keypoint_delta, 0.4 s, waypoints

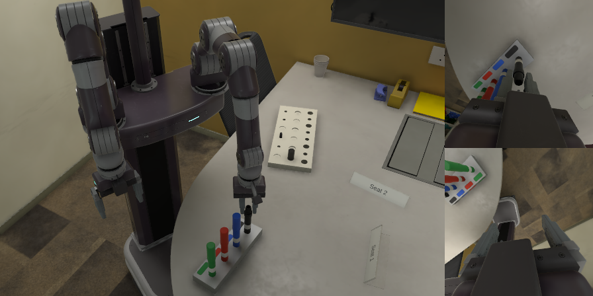R -283 866 776, 0 100 0, -84 0 -54, 94. L 66 1040 908, 0 100 0, 100 0 2, 27. Base. Camera 1184, -1 65 76, 100 1 0

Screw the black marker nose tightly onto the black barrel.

R500500500500500500500500500 L500501500473499502528499499 B500500500
